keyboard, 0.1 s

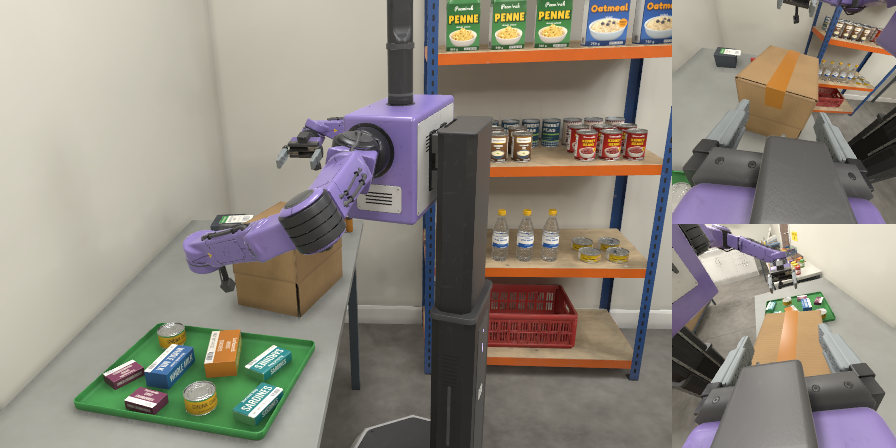R -137 420 1667, -25 26 -93, -97 0 26, 94. L -240 510 1296, 25 25 93, 96 0 -26, 94. Base. Camera 777, -2 35 94, 100 4 0

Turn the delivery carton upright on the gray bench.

B 0 0 -2.0
